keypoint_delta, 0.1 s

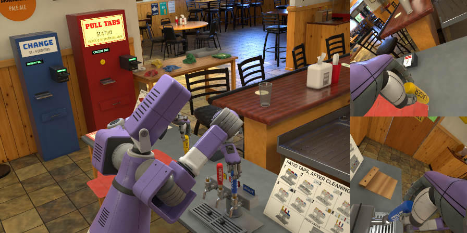R 197 836 1359, 0 100 2, 18 1 -98, 27, tips 15 22 124, 24 63 125, 6 64 126, -10 43 56. L -8 808 1719, 0 100 -1, -48 -1 -88, 22, tips 15 -27 124, 24 -65 125, 6 -65 125, -10 -43 55. Base. Camera 1143, -3 37 93, 100 8 0

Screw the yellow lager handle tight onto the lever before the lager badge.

R500500500498500507501500493t500496500i500506500m500506500r500499501 L500500500507500513492499487t501478493i498511497m500511496 B500500500
